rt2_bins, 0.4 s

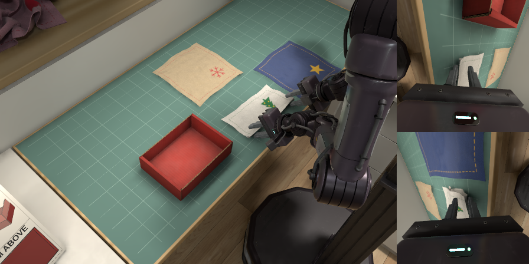R 306 -105 30, 66 0 -75, -75 2 -66, 24. L 317 89 28, 67 0 -75, 75 -2 67, 24. Base. Camera -25 783 979, 39 -47 -79, -74 -67 3

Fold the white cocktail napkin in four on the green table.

0 108 129 142 128 156 128 199 109 129 143 128 154 128 199 128 128 128
